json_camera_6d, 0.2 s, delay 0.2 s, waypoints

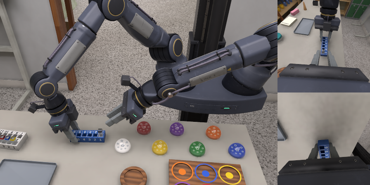R -222 148 842, 26 77 58, 2 -61 79, 34. L -92 86 784, -76 51 40, 1 -61 79, 25. Camera 647, 0 -79 -61
{"right": {"position": [-0.222, 0.148, 0.842], "rotation": [-0.964, 0.196, 0.180, 0.023, -0.610, 0.792], "gripper": 0.034}, "left": {"position": [-0.092, 0.086, 0.784], "rotation": [-0.646, -0.610, -0.458, 0.014, -0.610, 0.793], "gripper": 0.025}}

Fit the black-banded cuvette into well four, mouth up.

{"right": {"position": [-0.222, 0.148, 0.842], "rotation": [-0.965, 0.200, 0.170, 0.014, -0.608, 0.794], "gripper": 0.000}, "left": {"position": [-0.100, 0.098, 0.793], "rotation": [-0.650, -0.605, -0.460, 0.006, -0.610, 0.793], "gripper": 0.025}}
